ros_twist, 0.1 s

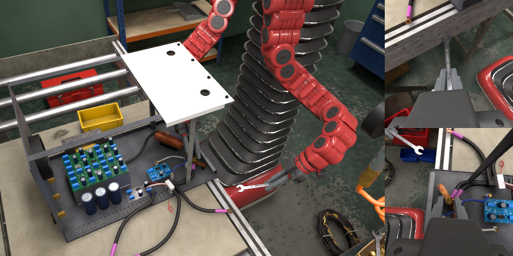R 474 287 63, 0 50 -87, 100 -1 -1, 21. L 290 480 23, 53 -26 -81, -43 -90 0, 9. Camera 856 864 916, -37 -59 -72, -87 48 6

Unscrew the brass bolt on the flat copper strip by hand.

right_twist: {linear: {x: 0.000, y: 0.000, z: 0.000}, angular: {x: 0.00, y: 0.00, z: 0.00}}
right_gripper: {position: 0.021}
left_twist: {linear: {x: 0.000, y: 0.000, z: 0.000}, angular: {x: 0.00, y: 0.00, z: 0.00}}
left_gripper: {position: 0.000}
